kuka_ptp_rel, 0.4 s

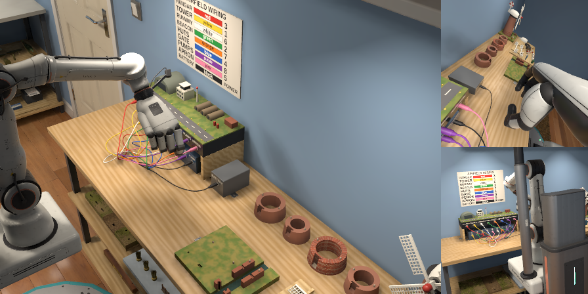R joints 1 -2 109 -63 87 80, 534 -101 206, 12 -2 -99, -6 -100 1, 26, tips 24 34 154, 23 99 156, 9 62 105, -14 57 94, -30 56 84. Torso joints 408. Base. Camera -134 -1266 1181, 48 65 -59, 80 -60 0

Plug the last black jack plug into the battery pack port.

PTP_REL {A1 -8.74, A2 -9.36, A3 9.98, A4 -1.67, A5 5.85, A6 4.95}
GRIP(25.6)
